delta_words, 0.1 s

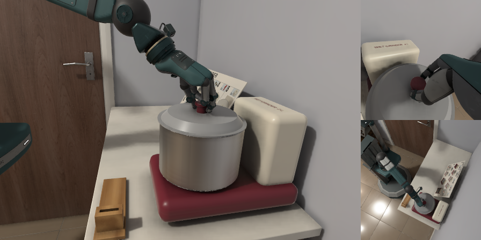R 54 135 489, 27 90 35, 77 1 -64, 12, tips 16 29 124, 16 66 125, 6 45 63. Base. Camera 1149, 1 33 94, 100 -4 0

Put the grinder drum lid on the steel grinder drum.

R right 0 tipaway 0 close 12t500504499i500495499m500500501
